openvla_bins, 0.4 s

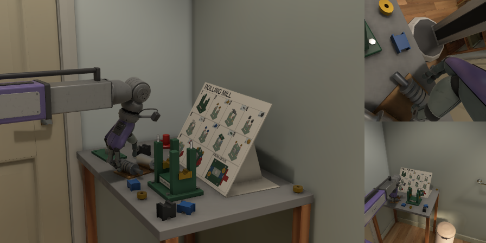R -177 121 1564, 12 74 66, -68 55 -49, 57, tips 15 13 122, 24 86 123, 6 82 123, -8 31 78, -18 33 70. Base. Camera 555, -1 -97 -25

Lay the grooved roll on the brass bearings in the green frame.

130 140 139 128 128 128 132 128 128 128 128 124 128 128 122 128 128 128 128 128 128 128 128 128 128
